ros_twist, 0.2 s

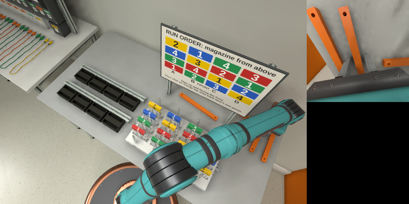R 701 -339 13, 0 0 -100, -1 100 0, 36. Base. Camera 154 -116 905, 37 31 -88, 59 -81 -3

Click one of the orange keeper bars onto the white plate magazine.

twist: {linear: {x: 0.001, y: 0.002, z: -0.002}, angular: {x: 0.00, y: 0.00, z: 0.00}}
gripper: {position: 0.000}
cmd_vel: {linear: {x: 0.000, y: 0.000}, angular: {z: 0.00}}
